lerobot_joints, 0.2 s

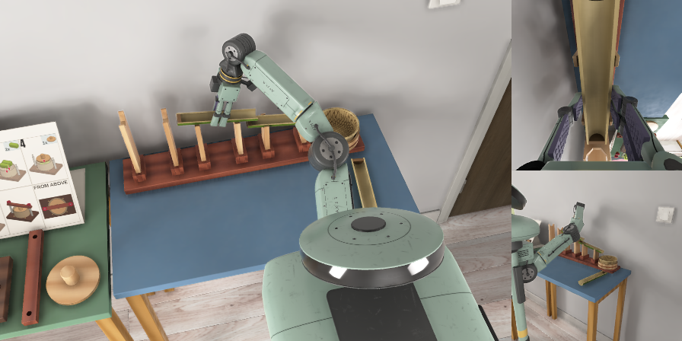R joints 16 118 -83 49 -58 100 133, 821 200 221, 1 33 -94, -100 1 -1, 43. Torso joints 617. Base. Camera -281 249 1341, 61 -8 -79, -19 -98 -5
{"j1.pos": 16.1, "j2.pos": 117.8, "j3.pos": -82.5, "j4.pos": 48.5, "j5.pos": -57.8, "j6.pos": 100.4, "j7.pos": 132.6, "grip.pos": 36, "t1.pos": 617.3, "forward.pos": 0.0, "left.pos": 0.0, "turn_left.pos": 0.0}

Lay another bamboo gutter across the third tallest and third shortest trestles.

{"j1.pos": 16.9, "j2.pos": 117.3, "j3.pos": -82.4, "j4.pos": 50.0, "j5.pos": -57.7, "j6.pos": 99.6, "j7.pos": 132.9, "grip.pos": 32, "t1.pos": 617.3, "forward.pos": -0.1, "left.pos": 0.0, "turn_left.pos": 0.0}
